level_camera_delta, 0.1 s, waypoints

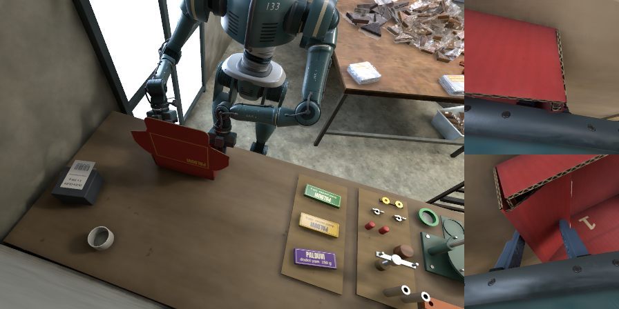R -218 811 613, 11 85 -52, 93 -28 -26, 51. L 5 857 559, -4 89 -46, 96 -9 -25, 14. Base. Camera 878, 5 83 56, 100 -6 0

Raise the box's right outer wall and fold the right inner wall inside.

R499520500503500509492 L502507499495499497491 B500500500
